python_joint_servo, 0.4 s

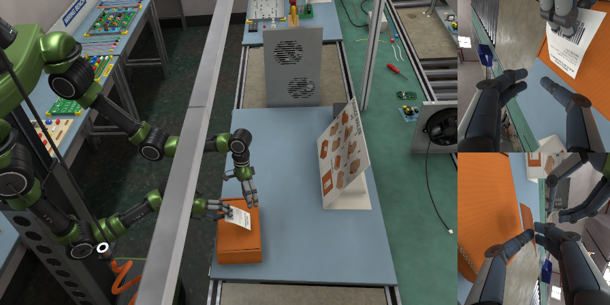R joints -32 3 101 -13 -77 26, 603 6 169, 94 9 -34, 34 3 94, 0, tips 0 -7 144, 12 6 146, -12 5 146. L joints -7 33 71 12 -103 -57, 689 31 197, 24 -73 -63, -31 56 -77, 20, tips 0 19 145, 12 -18 146, -12 -18 146. Torso joints 713. Base. Camera 830 -880 1342, -15 71 -69, 99 11 -11
right.servo_j([-0.558, 0.044, 1.770, -0.232, -1.342, 0.462])
right.gripper.move(0.000)
right.move_thumb(0.000, -0.007, 0.144)
right.move_index(0.012, 0.006, 0.146)
right.move_middle(-0.012, 0.005, 0.146)
left.servo_j([-0.114, 0.579, 1.241, 0.210, -1.805, -1.003])
left.gripper.move(0.020)
left.move_thumb(0.000, 0.019, 0.145)
left.move_index(0.012, -0.018, 0.146)
left.move_middle(-0.012, -0.018, 0.146)
torso.move(0.713)
base.move(0.000, 0.000, 0.000)

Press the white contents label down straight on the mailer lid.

right.servo_j([-0.550, 0.121, 1.667, -0.198, -1.470, 0.449])
right.move_thumb(0.000, 0.001, 0.141)
right.move_index(0.012, -0.003, 0.141)
right.move_middle(-0.012, -0.004, 0.142)
left.servo_j([-0.115, 0.578, 1.245, 0.210, -1.807, -1.004])
